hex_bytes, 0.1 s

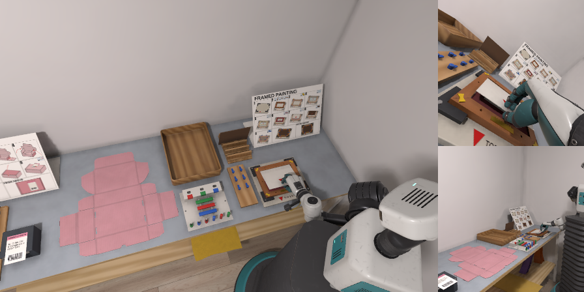R 406 1238 651, -12 88 46, -28 -47 84, 8, tips 15 30 126, 22 52 124, 6 54 124, -10 43 56, -22 41 51. Base. Camera 1292, 5 82 57, 100 -6 0

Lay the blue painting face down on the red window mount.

7F87FB8098B2813807C518017C880180D86380C80086380C8037EE8297FC7F3834800800800
